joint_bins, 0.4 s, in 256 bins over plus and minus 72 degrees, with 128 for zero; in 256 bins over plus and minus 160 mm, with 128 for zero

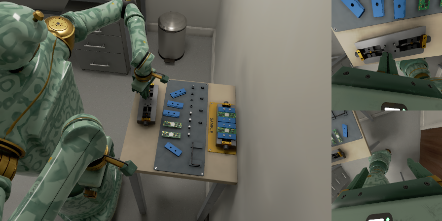R joints 136 54 -95 125 -99 120 -148, 348 -212 1155, 0 0 -100, 0 -100 0, 110. L joints 81 60 -86 132 110 -106 84, 360 235 908, 0 0 -100, -37 -93 0, 3. Torso joints 307. Base. Camera 525 -419 1804, -6 55 -83, 99 13 1

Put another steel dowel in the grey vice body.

128 128 128 128 128 128 128 255 126 128 128 128 126 129 127 1 128 128 128 128
